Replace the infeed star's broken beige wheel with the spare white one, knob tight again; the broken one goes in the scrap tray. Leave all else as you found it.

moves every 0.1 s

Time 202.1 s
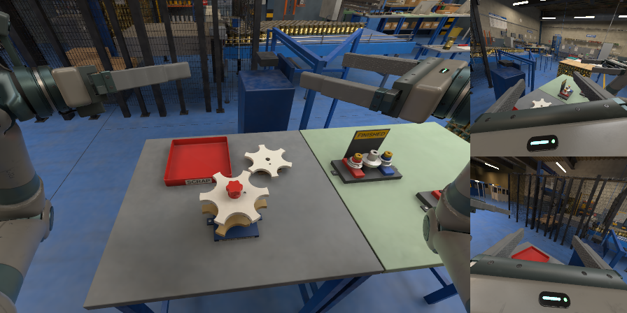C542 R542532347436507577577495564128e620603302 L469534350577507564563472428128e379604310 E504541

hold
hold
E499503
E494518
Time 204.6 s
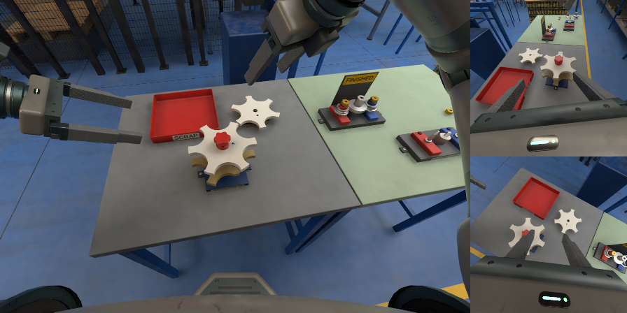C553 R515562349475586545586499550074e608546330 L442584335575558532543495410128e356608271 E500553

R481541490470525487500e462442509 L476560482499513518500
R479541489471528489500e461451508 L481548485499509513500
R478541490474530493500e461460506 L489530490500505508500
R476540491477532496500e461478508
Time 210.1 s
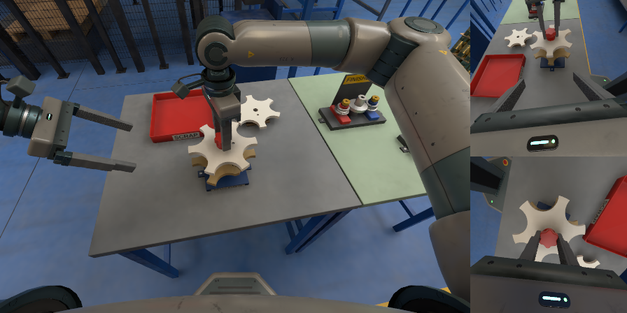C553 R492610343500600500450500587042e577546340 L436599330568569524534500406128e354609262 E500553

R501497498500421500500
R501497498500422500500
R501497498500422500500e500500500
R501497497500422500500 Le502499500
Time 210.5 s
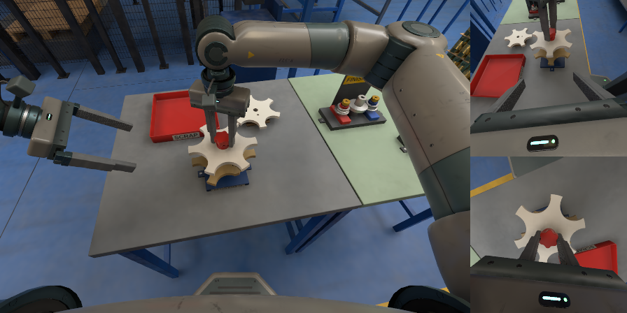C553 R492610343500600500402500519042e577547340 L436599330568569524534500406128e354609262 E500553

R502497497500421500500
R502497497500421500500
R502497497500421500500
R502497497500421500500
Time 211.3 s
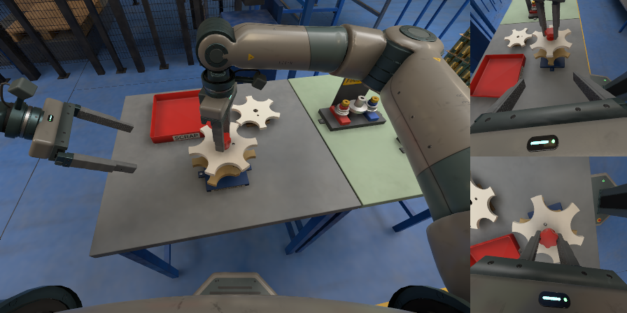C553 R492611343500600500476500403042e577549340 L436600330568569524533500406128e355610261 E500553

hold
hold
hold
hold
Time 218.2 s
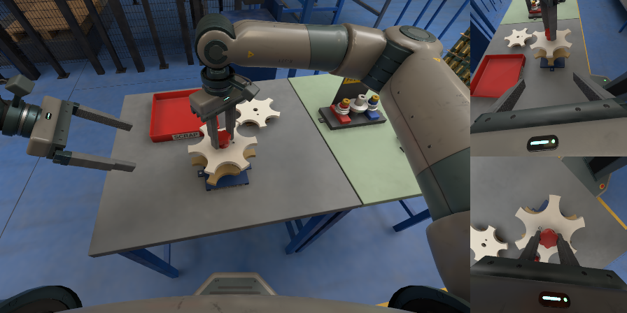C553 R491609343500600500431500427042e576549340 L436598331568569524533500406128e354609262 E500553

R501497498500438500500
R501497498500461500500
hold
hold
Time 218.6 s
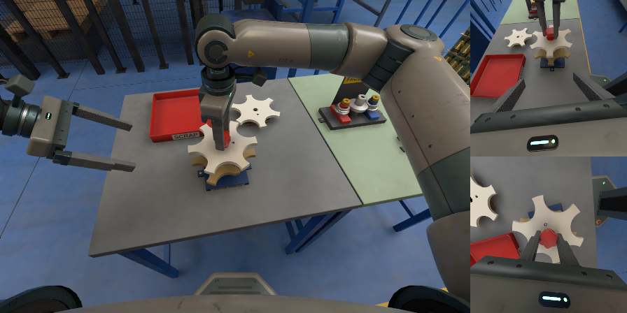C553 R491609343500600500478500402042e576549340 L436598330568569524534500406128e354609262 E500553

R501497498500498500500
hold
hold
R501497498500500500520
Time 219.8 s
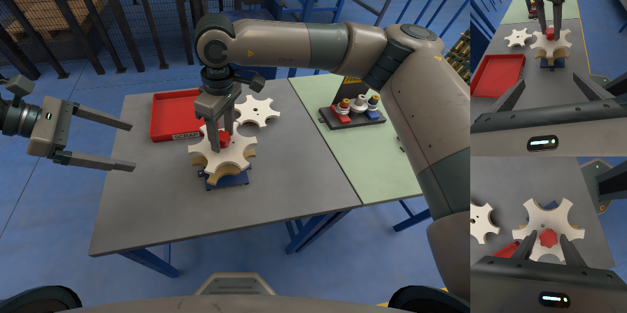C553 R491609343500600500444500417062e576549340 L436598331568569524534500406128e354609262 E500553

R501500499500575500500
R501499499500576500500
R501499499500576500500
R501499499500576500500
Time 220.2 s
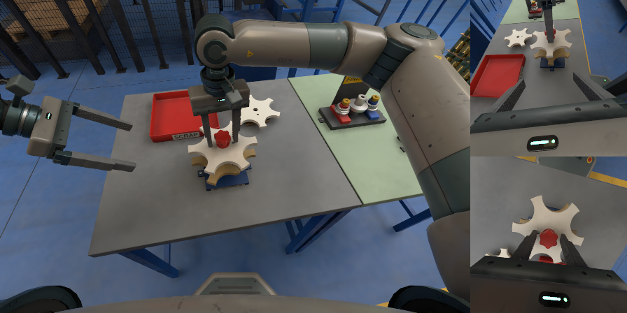C553 R491609343500600500401500485062e576548340 L436598331568569524534500406128e354609262 E500553

R501499499500576500500
R501499499500576501500
R501499498501576501500
R501499498501576500500
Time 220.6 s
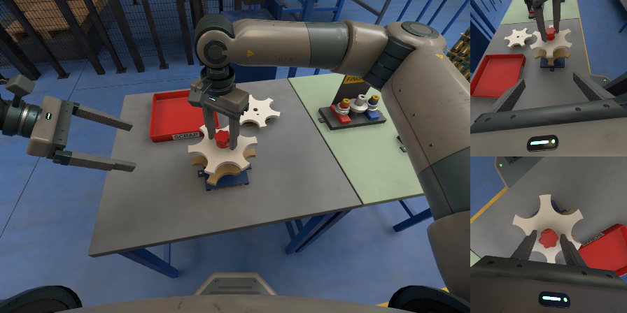C553 R491609343500600500422500563062e576548340 L436598331568569524534500406128e354609262 E500553

R501499499500576500500
R501499499500576500500e499495500
R501499499500576501500
R502499499500576500500
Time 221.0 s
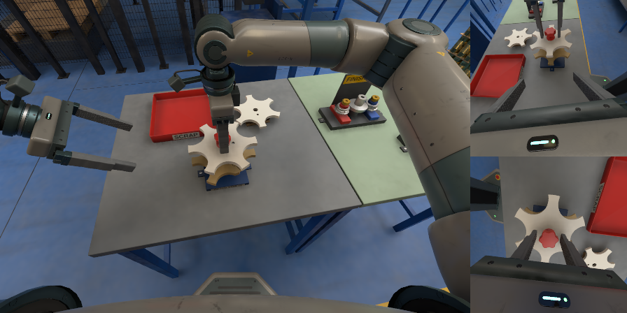C553 R491609343500600500494500600062e576546340 L436599331568569524533500406128e354609262 E500553

R502499499500576500500
R501499499500576500500
R501499499500576500500
R501499499500576500500
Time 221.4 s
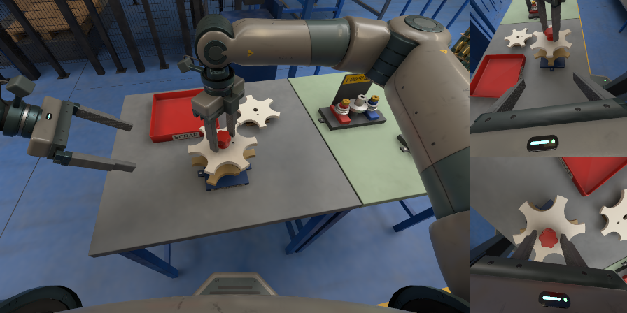C553 R492610343500600500570500572062e576545340 L436599331568569524534500406128e354609262 E500553

R501499499501576500500
R501499499501576500500e499494500
R501499498501575500500
R501499498500575500500
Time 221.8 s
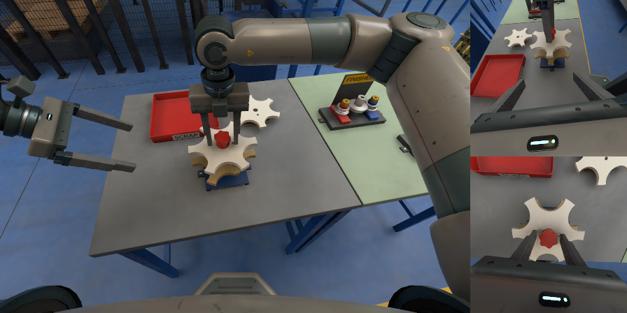C553 R491610343500600500600500497062e576544340 L436599331568569524533500406128e354609262 E500553

R501500498500573501500
R501499499500555501500
R501499499500533500500
hold
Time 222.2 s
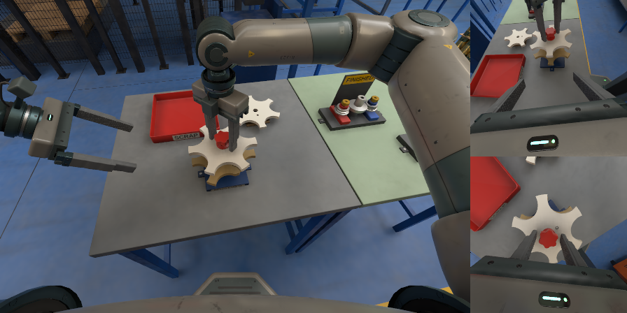C553 R492610343500600500577500437062e577543340 L436599331568569524533500406128e354609262 E500553

hold
hold
hold
R501499499500500500460
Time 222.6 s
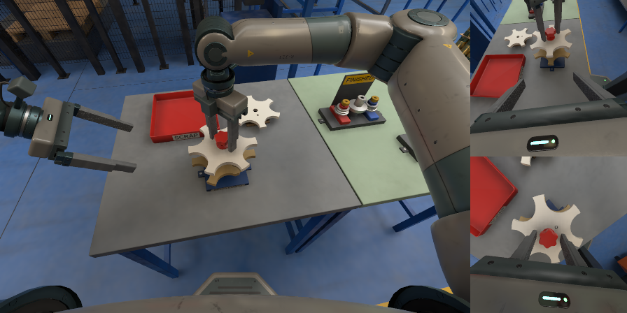C553 R492610343500600500575500433062e577543340 L436599331568569524534500406128e354609262 E500553

R501499499500500500460
R501499499500500500460
R502499499500500500490
R502499499500489500490
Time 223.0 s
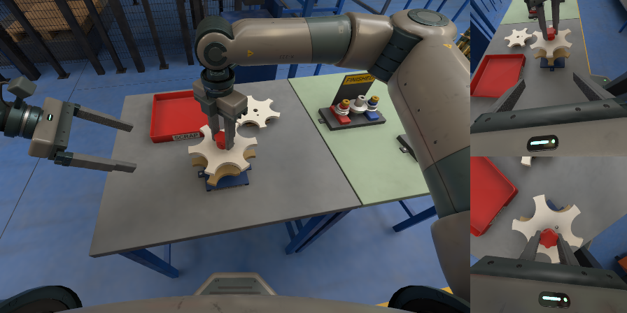C553 R491610343500600500575500434042e577543340 L436599331568569524534500406128e354609262 E500553

R502499499500468500490
R502499499500446500500
R501499499500432500500e500501500
R501499499500426500500
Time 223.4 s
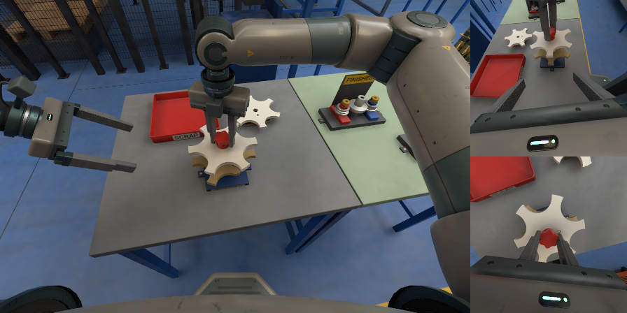C553 R491610343500600500599500483042e577544340 L436599331568569524534500406128e354609262 E500553

R501499499500425500500
R501499499500425500500
R501498499500424500500
R501498499500424500500
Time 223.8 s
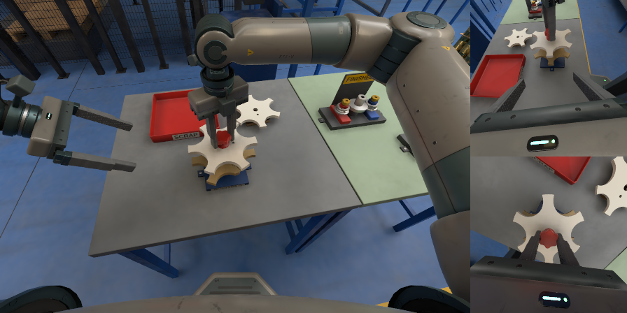C553 R491609343500600500580500561042e576544340 L436598331568569524534500406128e354609262 E500553

R501497499500424500500
R501497499500424500500
R501497499500424500500
R501496499500424500500
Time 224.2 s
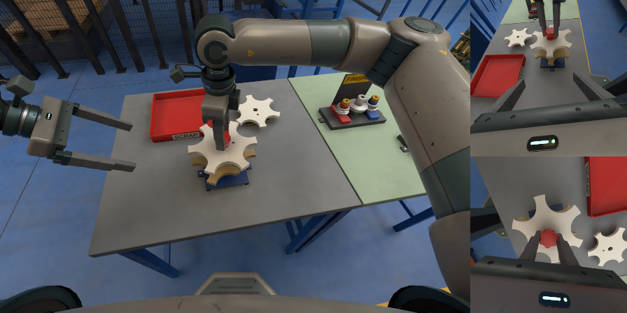C553 R491609343500600500509500600042e576546340 L436598331568569524534500406128e354609262 E500553

R501496499500424500500
R501496499500424500500
R501496499500424500500
R501496498500424500500
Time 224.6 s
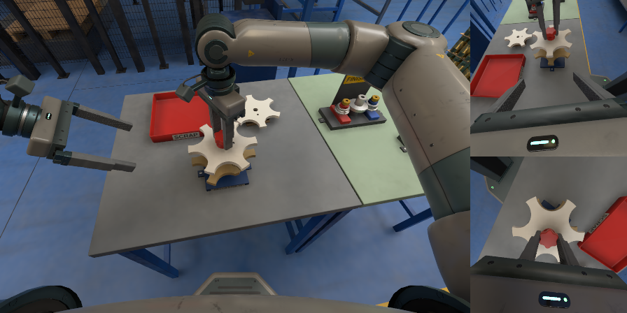C553 R491609343500600500433500574042e577548340 L436598330568569524534500406128e354609262 E500553

R501496498500424500500
R501496498500424500500e500498500
R501496498500424500500e500498500
R501496498500424500500e500499500
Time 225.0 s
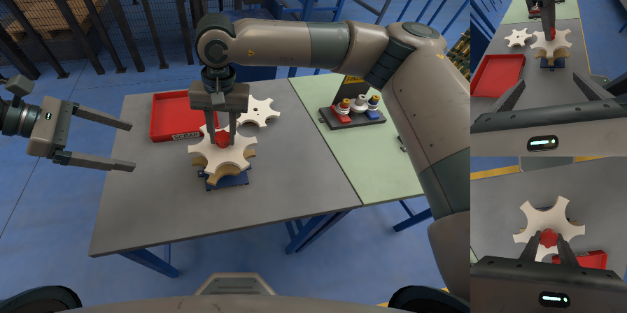C553 R491609343500600500400500500042e577548340 L436598330568569524534500406128e354609262 E500553

R501496498500423500500
R501496498501423500500
R502496498501424500500
R502496498501424500500
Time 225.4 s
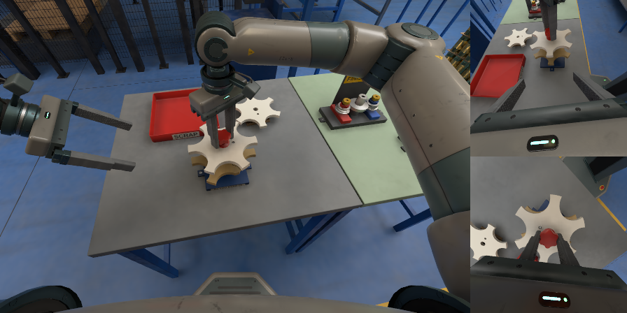C554 R491608343500600500433500426042e576548340 L436598330568569524534500406128e354608262 E500553

R502496498501431500500
R502496499500451500500
hold
hold
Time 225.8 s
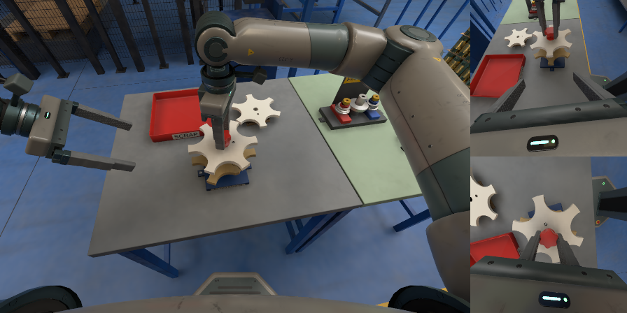C553 R492608343500600500478500402042e576549340 L436598330568569524534500406128e354608262 E500553

hold
hold
R502496499501500500520
hold
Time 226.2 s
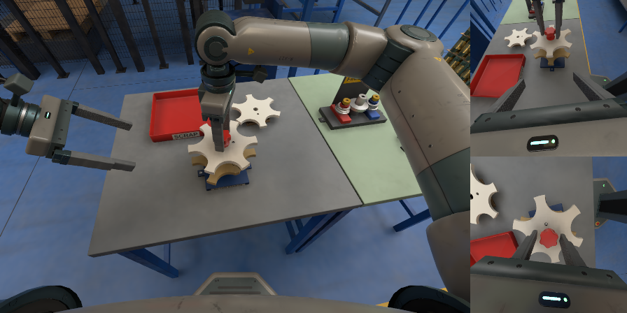C553 R492608343500600500480500402062e576549340 L436598330568569524533500406128e354608263 E500553

hold
hold
R500501499500501500500
R500501499500517500500
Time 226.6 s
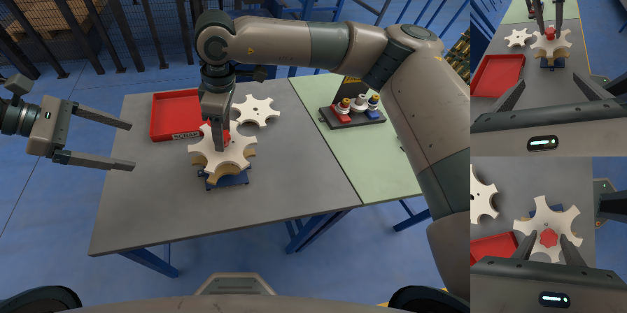C553 R491608343500600501479500402062e576549340 L436598331568569524534500406128e354608263 E500553

R501502498500539500500
R501501498500559500500
R501501498500570501500
R501500499500574501500
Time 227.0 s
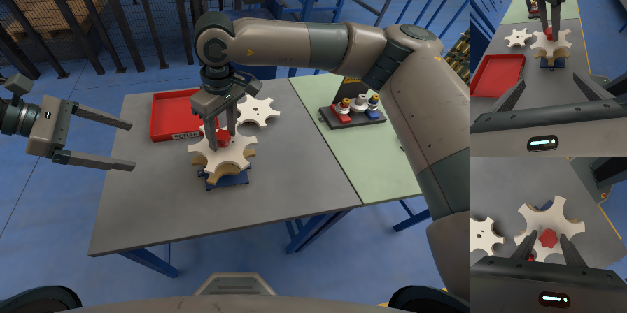C553 R491608343500600501427500432062e576549340 L436598331568569524534500406128e354608263 E500553

R501499499500576501500
R502499499500576500500e500495500
R501499499500576500500
R501499499500576500500
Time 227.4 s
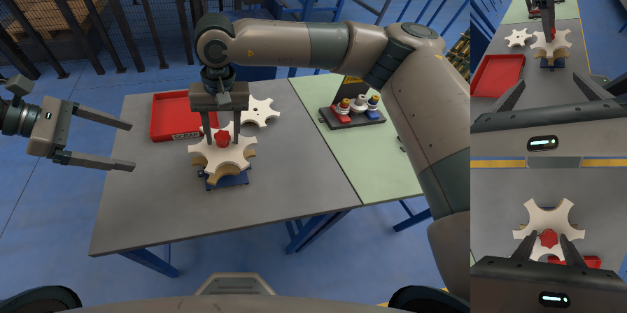C553 R491609343500600500400500508062e576548340 L436598331568569524533500406128e354609262 E500553

R501499499500576501500
R501499499500576501500
R501499499500576501500
R501499499500576501500
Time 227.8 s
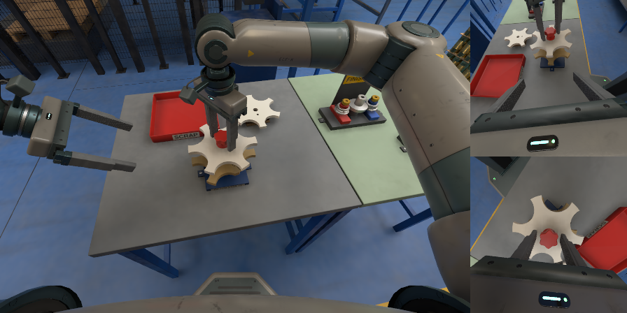C553 R491609343500600500439500579062e576548340 L436598331568569524534500406128e354609262 E500553

R501499499500576500500
R501499499500576500500
R501499499500576500500e499496500
R501499499500576501500
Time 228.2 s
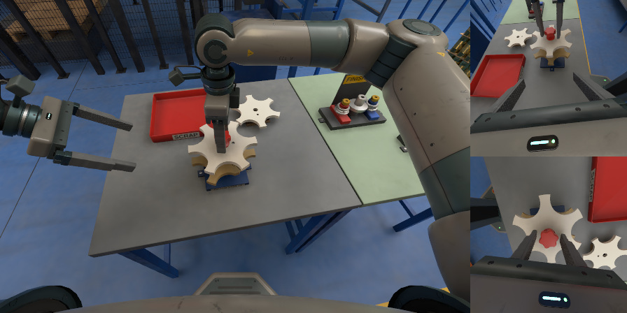C553 R491609343500600500517500599062e576547340 L436598331568569524534500406128e354609262 E500553

R501499499500576501500
R501499498500576500500
R501499499500576500500
R501499499500576500500e499494500
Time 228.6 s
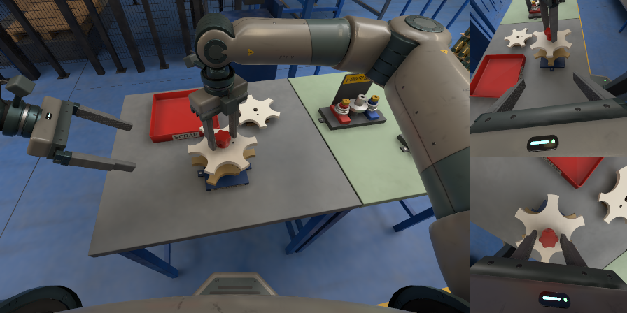C553 R491609343500600500584500554062e576546340 L436598331568569524533500406128e354609262 E500553

R501499499500576500500
R501499499500576500500
R501499498500576500500
R501499499500576500500
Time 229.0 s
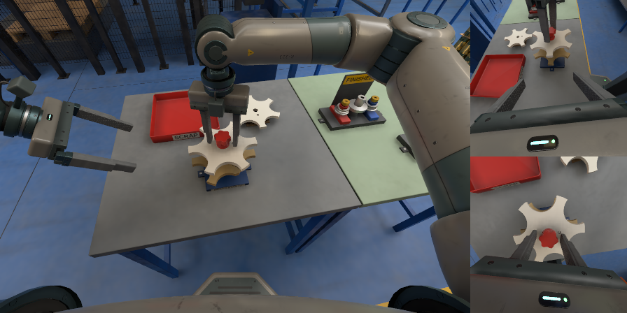C553 R491610343500600500597500474062e577544340 L436599331568569524533500406128e354609262 E500553

R501499499500563500500
R501499499500541500500
hold
hold
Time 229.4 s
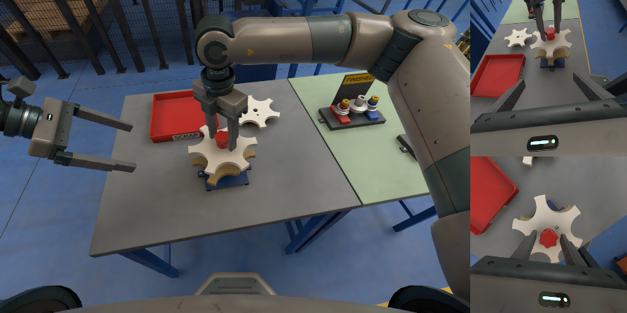C553 R491610343500600500575500434062e577543340 L436599331568569524534500406128e354609262 E500553

hold
hold
R501499499500500500460
R501499499500500500460
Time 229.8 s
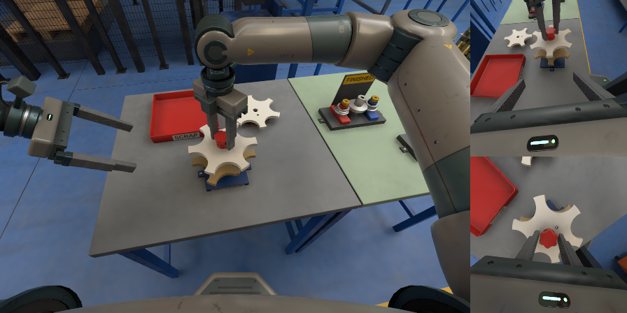C553 R491610343500600500575500434042e577543340 L436599331568569524534500406128e354609262 E500553

R501499499501500500460
R501499499501500500490
R501499499500496500490
R501499499501477500490
R501499499501455500500
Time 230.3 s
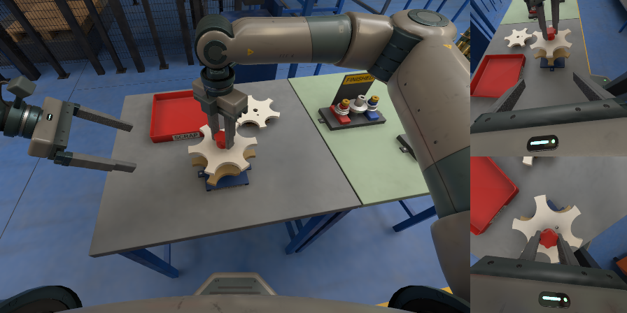C553 R491610343500600500578500438042e576543340 L436599331568569524534500406128e354609262 E500553

R502499499501437500500
R502499499500428500500
R502499499500425500500
R502499499500424500500
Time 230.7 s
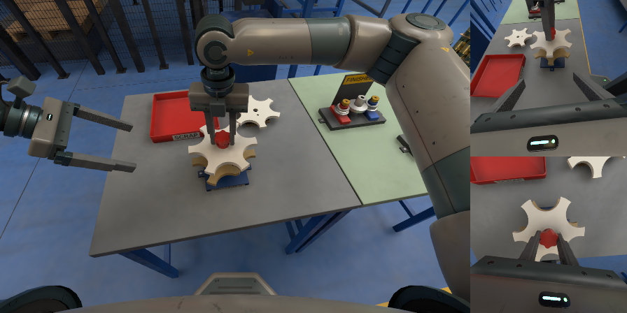C553 R492610343500600500600500505042e577545340 L436599331568569524534500406128e354609262 E500553

R501499498500424500500e501501500
R501498498500424500500
R501498498500424500500
R501497498500424500500
